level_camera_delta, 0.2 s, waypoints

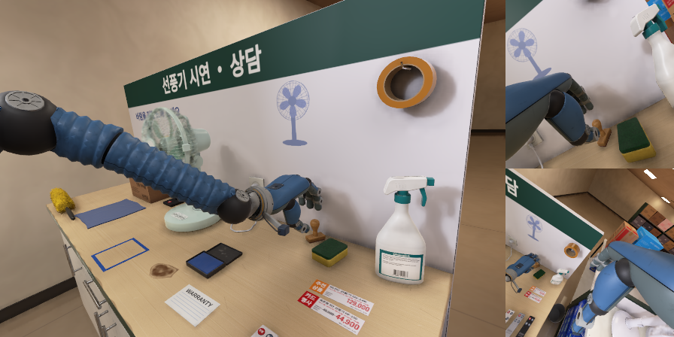R 219 -272 266, 0 100 0, 69 0 73, 154, tips 26 -17 196, 37 167 199, 7 168 200, -22 168 194. L 150 345 718, 42 79 45, -54 62 -57, 56, tips 27 -34 198, 37 -116 200, 7 -116 200, -22 -117 194. Camera 452, -2 24 97, 100 9 0

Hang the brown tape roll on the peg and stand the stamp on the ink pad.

R500500500500500500500 L517532518500500500488t500491499i500507499m500506500r500506500
